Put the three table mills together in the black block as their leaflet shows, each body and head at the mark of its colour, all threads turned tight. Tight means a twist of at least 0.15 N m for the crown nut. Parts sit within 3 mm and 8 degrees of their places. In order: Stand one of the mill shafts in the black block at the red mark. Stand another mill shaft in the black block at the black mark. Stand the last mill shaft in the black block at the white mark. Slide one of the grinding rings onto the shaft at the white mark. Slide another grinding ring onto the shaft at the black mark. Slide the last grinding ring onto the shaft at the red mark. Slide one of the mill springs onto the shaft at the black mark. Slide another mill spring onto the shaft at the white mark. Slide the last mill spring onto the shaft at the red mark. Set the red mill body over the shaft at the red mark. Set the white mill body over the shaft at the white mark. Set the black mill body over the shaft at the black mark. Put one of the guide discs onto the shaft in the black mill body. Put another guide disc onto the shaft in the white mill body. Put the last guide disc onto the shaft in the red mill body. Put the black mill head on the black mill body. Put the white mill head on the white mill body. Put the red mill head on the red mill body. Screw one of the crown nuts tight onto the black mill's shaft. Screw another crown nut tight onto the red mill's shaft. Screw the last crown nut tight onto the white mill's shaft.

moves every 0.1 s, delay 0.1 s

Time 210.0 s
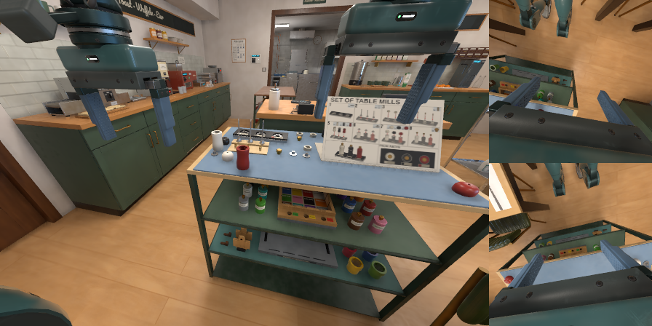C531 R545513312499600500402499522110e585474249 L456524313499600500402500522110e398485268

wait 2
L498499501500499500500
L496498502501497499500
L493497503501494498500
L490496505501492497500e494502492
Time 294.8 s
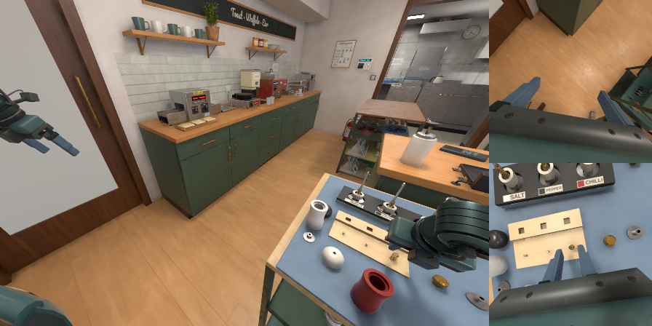C531 R600595308529588537578500438028e634533233 L354556365507593537598500481110e379520277

R504509505
R505514506
R505518505
R503518504
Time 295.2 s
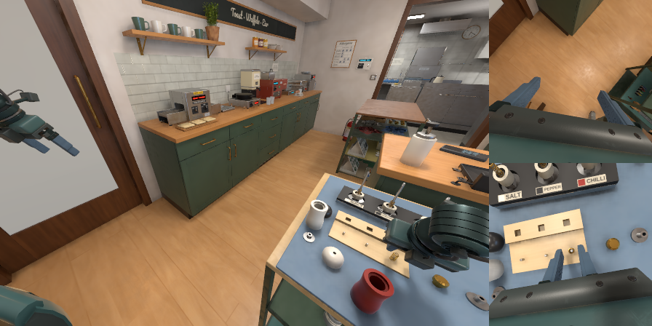C531 R601599310529588537578500438028e634534234 L354556365507593537598500481110e379520277

R502514502
R500508500
hold
hold
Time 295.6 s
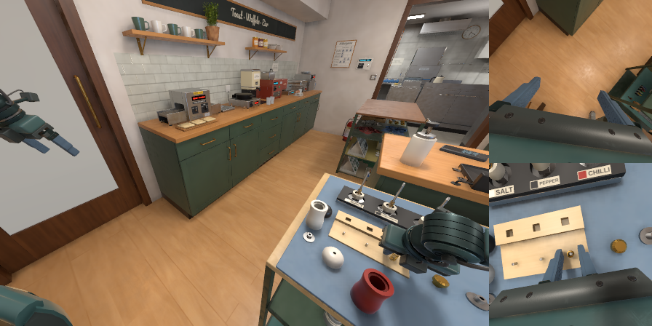C531 R602604311529588537578500438028e633536235 L354556365507593537598500481110e379520277

hold
R501500500500500500472
hold
hold
hold
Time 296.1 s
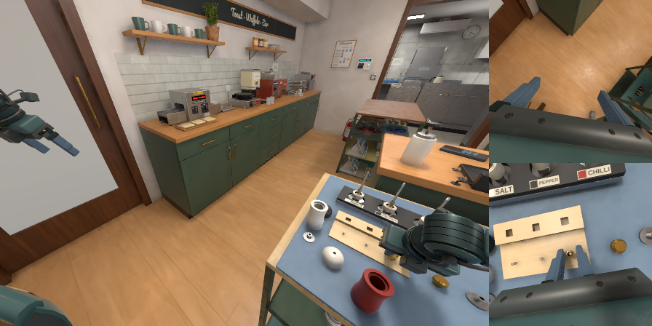C531 R602604311529588537578500438018e633536235 L354556365507593537598500481110e379520277

hold
hold
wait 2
R500490501
R503479502
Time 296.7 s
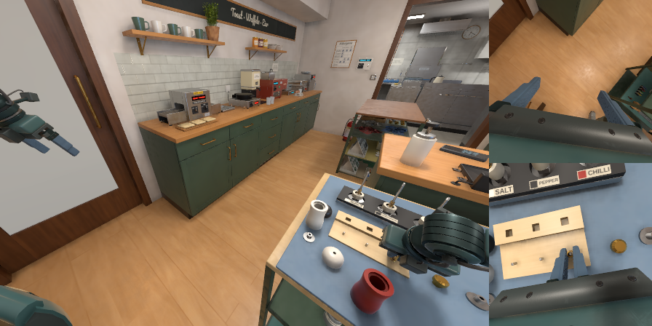C531 R602604311529588537578500438011e633536235 L354556365507593537598500481110e379520277

R514470507
R527465513e501490489
R536464517e500489491
R539465519
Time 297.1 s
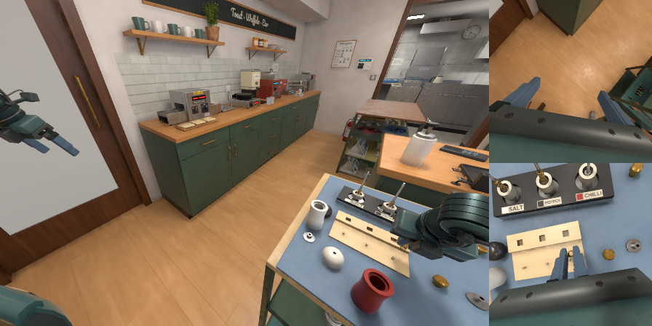C531 R608593314529588537578500438011e634533232 L354556365507593537598500481110e379520277

R540467519
R541467519
R541468519500501499500
R539470519
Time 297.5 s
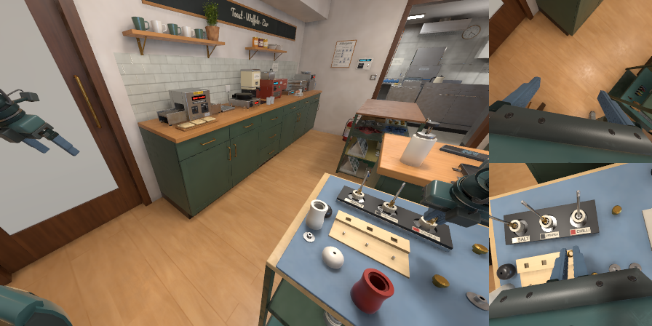C531 R625578321528589537578501438011e634530230 L354556365507593537598500481110e379520278

R530477515
R521484510
R511491505
hold
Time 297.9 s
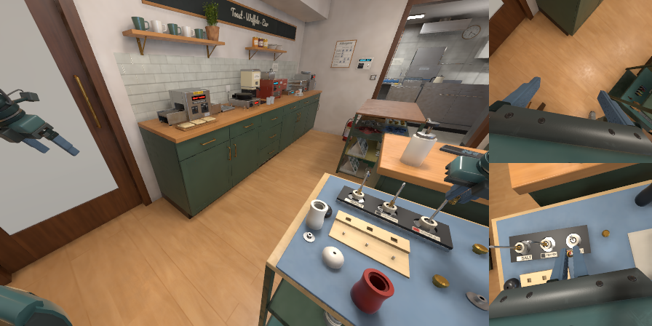C531 R638568328529589536578500438011e633527233 L354556365507593537598500481110e379520277

hold
R500500500
R501500501
R505501506
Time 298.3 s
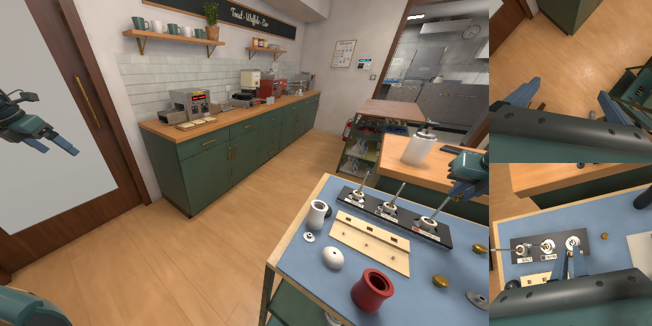C531 R639567328529588537578500437011e633527234 L354556365507593537598500481110e379520278

R508502511
R510502514501500500500
R510502513
R507503508
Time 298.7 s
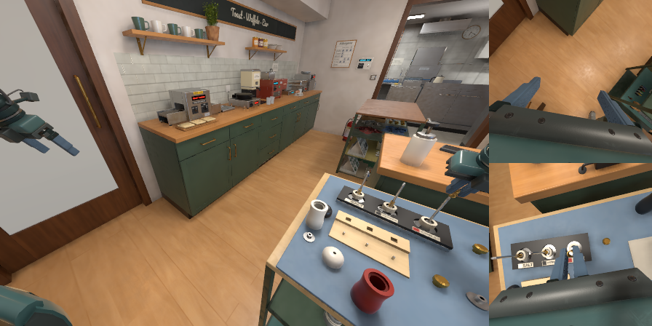C531 R643568333529588537578501437011e632527237 L354556365507593537598500481110e379520277

R502505503
R500506500
R500506499
hold
